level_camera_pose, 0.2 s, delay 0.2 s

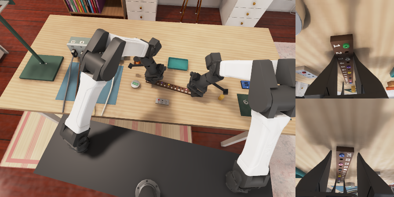R 250 709 394, -47 87 15, -32 -2 -95, 47. L 35 711 467, 47 87 -15, 32 -1 95, 29. Camera 726, 0 89 45, 100 0 0
R562677348453587515468498405047 L509678367547587485532499595029

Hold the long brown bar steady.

R562677348453587515468498405019 L509678367547587485532499595019
